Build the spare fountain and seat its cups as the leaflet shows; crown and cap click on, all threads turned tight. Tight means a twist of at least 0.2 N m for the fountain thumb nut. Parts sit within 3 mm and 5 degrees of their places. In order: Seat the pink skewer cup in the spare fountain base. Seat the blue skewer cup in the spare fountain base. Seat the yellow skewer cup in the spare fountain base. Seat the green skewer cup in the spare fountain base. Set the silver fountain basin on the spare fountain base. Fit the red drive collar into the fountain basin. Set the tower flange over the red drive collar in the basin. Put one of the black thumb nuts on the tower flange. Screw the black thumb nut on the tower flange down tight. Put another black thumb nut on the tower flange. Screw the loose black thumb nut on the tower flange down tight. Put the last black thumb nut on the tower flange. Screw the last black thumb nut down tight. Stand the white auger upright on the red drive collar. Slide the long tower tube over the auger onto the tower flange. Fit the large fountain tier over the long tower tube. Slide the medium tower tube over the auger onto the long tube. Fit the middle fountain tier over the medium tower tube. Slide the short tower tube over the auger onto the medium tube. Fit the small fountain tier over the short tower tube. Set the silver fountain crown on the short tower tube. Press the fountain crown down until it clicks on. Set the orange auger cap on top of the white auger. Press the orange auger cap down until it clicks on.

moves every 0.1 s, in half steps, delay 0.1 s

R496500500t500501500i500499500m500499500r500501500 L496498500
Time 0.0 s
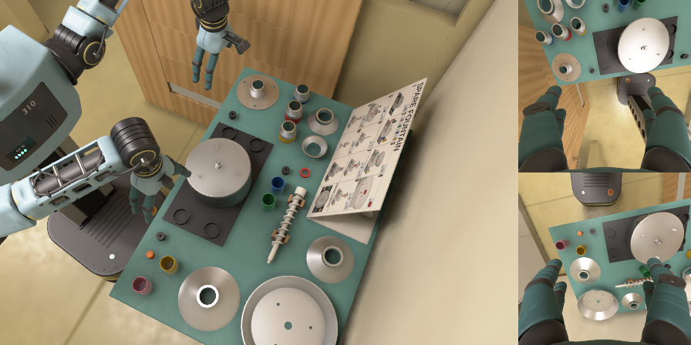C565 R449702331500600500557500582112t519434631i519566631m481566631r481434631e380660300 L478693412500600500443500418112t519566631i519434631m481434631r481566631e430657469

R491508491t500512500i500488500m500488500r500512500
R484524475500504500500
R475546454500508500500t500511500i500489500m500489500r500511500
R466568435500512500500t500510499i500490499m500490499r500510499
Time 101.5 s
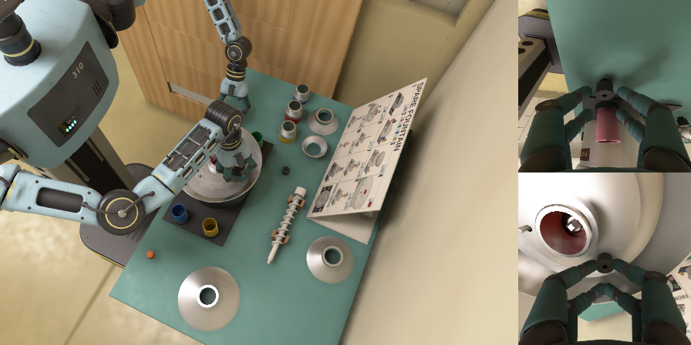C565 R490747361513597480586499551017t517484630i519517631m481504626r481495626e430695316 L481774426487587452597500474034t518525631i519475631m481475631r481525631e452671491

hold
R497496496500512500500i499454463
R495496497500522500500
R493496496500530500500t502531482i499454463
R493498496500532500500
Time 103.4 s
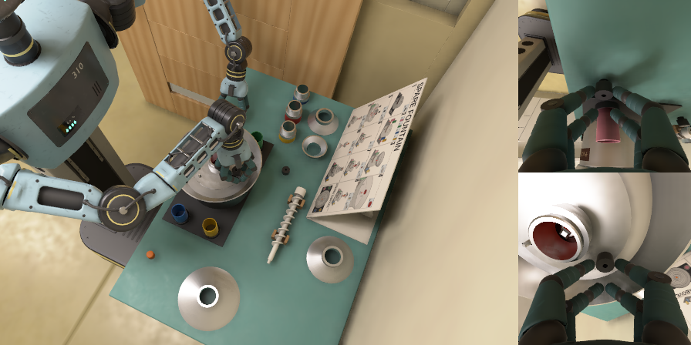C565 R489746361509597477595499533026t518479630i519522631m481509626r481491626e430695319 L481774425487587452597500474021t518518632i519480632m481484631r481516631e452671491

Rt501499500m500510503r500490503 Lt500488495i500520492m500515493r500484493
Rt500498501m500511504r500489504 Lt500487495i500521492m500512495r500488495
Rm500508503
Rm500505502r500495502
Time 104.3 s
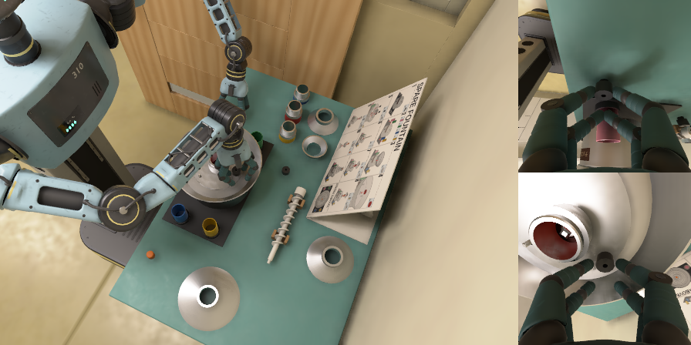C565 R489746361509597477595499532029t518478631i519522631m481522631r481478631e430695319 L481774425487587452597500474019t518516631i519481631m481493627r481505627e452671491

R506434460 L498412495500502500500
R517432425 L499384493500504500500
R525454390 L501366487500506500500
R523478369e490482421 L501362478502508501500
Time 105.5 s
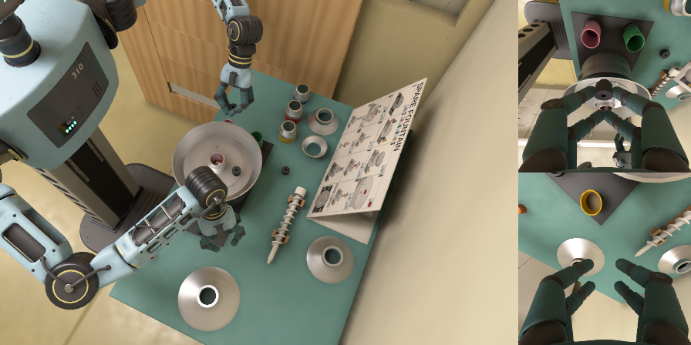C565 R479738312509597478594498533029t518478631i519523631m481522631r481478631e414695282 L485729400482587454594501465019t518516631i519481631m481493627r481505627e453667491

R462504465 L454498369498506499500e593502417
R479500484 L435500374498506499500e584496416
L421502384498506499500
L409508392498506499500
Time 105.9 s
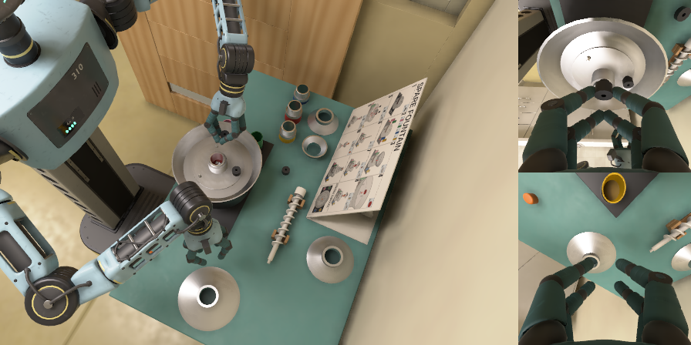C565 R473739306509597477594499533029t518478631i519523631m481522631r481478631e406696275 L478729378481587455592500462019t518516631i519481631m481493627r481505627e469668478

L406524401497506501500i500521491
L411544413497506501500
L435554440
L461554467
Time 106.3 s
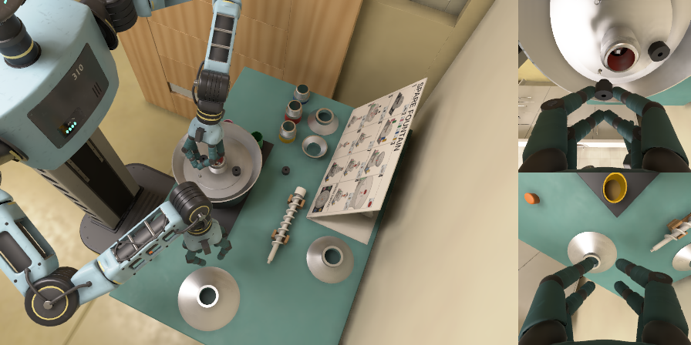C565 R473739305508597477594500533029t518478631i519523631m481522631r481478631e406696275 L464734362480587455591500459019t518516631i519481631m481493627r481505627e479669463

L482542487
L490528497500500500500
L496514500
hold
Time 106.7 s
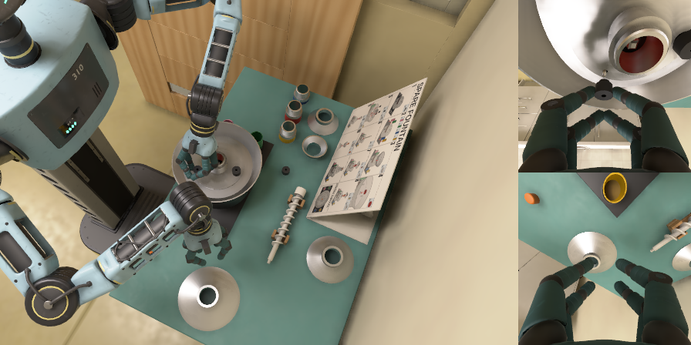C565 R473739306508597477594500533029t518478631i519523631m481522631r481478631e406696275 L460740359479587455591500458018t518516631i519481631m481493627r481505627e481673458

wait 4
R499500502
L499500502
hold
hold
hold
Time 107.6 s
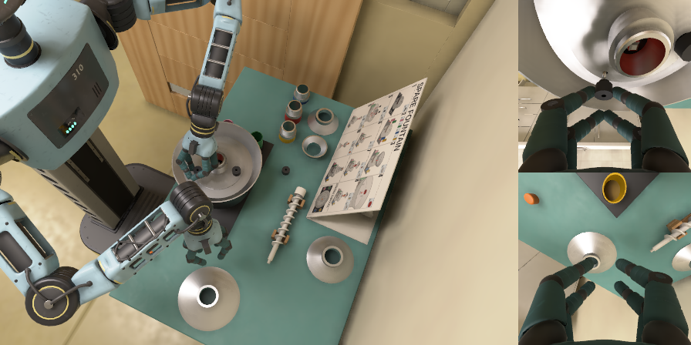C565 R473739306508597477594500533029t518478631i519523631m481522631r481478631e406696275 L461741360479587455591500458018t518516631i519481631m481493627r481505627e481673457

L497504501
L499508502501500503500
L500516500
L500520500
L497520501501500503500
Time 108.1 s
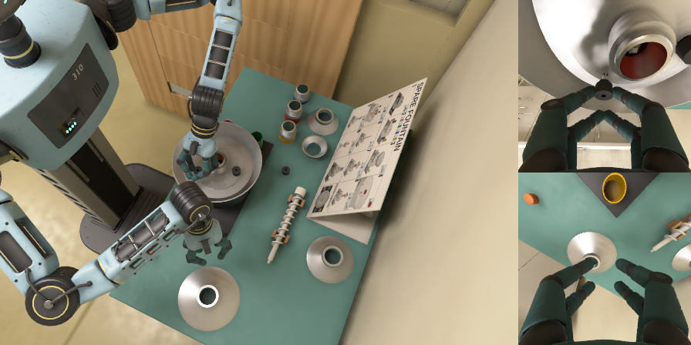C565 R473739306508597477594500533029t518478631i519523631m481522631r481478631e406696275 L461742360478587455591501458018t518516631i519481631m481493627r481505627e481673457

L497514501
L497508501
hold
hold
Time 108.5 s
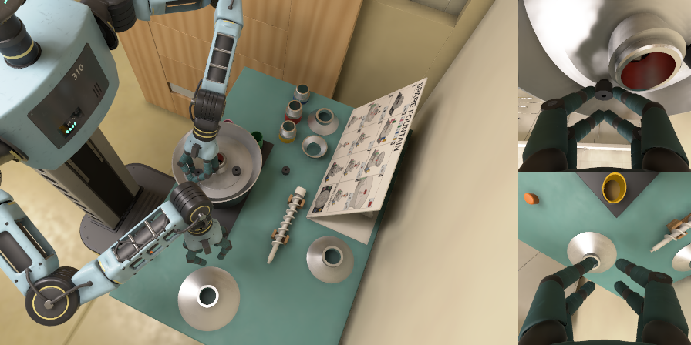C565 R473739306508597477594500533029t518478631i519523631m481522631r481478631e406696275 L461745360477587455591502458018t518516631i519481631m481493627r481505627e481675457

L497500501500516500500
L495500502500532500500t501489497m500507497r500493497
L495500502500544500500i500520492
L495500502500548500500e509498475
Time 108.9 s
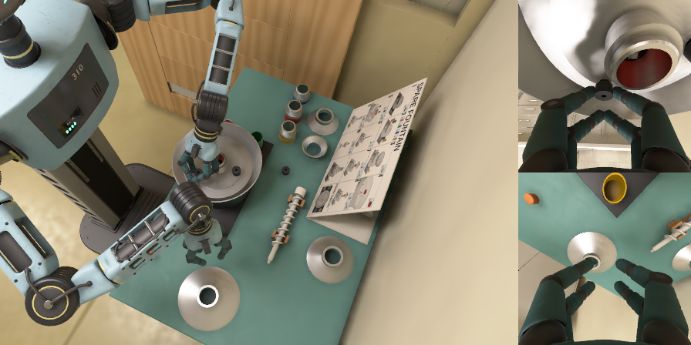C565 R473739306508597477594500533029t518478631i519523631m481522631r481478631e406696275 L460745360473587458586502449019t518517631i519482631m481493627r481505627e482675456

L495500502500550500500t500489496i500519492m500506497r500494497
L496500503500546500500t500492497i500514495m500504498r500496498
L496500503500534500500t500497499i500505498m500502499r500498499
Lt500501500i500499500m500499500r500501500
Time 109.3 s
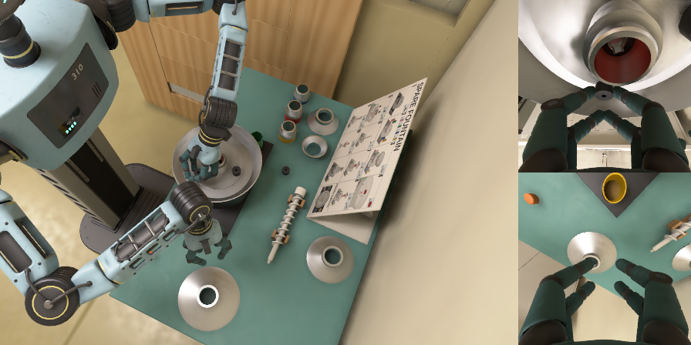C565 R473739306508597477594500533029t518478631i519523631m481522631r481478631e406696275 L460745360463587467570502428019t519517631i519482631m481493628r481505628e483675452

Lt500503500i500497500m500497500r500503500
Lt500504500i500496500m500496500r500504500
hold
Li500499500m500495501r500506501
